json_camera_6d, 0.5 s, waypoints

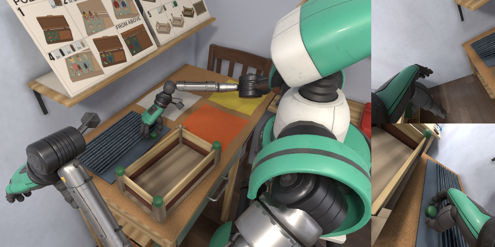R -141 47 1116, 0 76 65, -80 39 -45, 35, tips 15 22 124, 23 72 125, 6 72 126, -10 40 66, -21 40 59. L -287 155 548, 0 76 65, 94 22 -25, 96, tips 15 12 123, 21 -106 124, 4 -106 125, -13 -107 122, -28 -104 102. Base. Camera 1585, 0 -76 -65
{"right": {"position": [-0.141, 0.047, 1.116], "rotation": [0.597, 0.519, -0.611, -0.802, 0.390, -0.453], "gripper": 0.035, "thumb": [0.015, 0.022, 0.124], "index": [0.023, 0.072, 0.125], "middle": [0.006, 0.072, 0.126], "ring": [-0.010, 0.040, 0.066], "little": [-0.021, 0.040, 0.059]}, "left": {"position": [-0.287, 0.155, 0.548], "rotation": [0.332, -0.612, 0.718, 0.943, 0.216, -0.252], "gripper": 0.096, "thumb": [0.015, 0.012, 0.123], "index": [0.021, -0.106, 0.124], "middle": [0.004, -0.106, 0.125], "ring": [-0.013, -0.107, 0.122], "little": [-0.028, -0.104, 0.102]}, "base": [0.000, 0.000, 0.000]}

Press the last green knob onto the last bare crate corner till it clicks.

{"right": {"position": [-0.141, 0.047, 1.116], "rotation": [0.597, 0.519, -0.611, -0.802, 0.390, -0.453], "gripper": 0.022, "thumb": [0.015, 0.028, 0.124], "index": [0.023, 0.064, 0.125], "middle": [0.006, 0.064, 0.125], "ring": [-0.010, 0.040, 0.065], "little": [-0.021, 0.040, 0.059]}, "left": {"position": [-0.287, 0.155, 0.548], "rotation": [0.332, -0.612, 0.718, 0.943, 0.216, -0.252], "gripper": 0.096, "thumb": [0.015, 0.012, 0.123], "index": [0.021, -0.106, 0.124], "middle": [0.004, -0.106, 0.125], "ring": [-0.013, -0.107, 0.122], "little": [-0.028, -0.104, 0.102]}, "base": [0.000, 0.000, 0.000]}
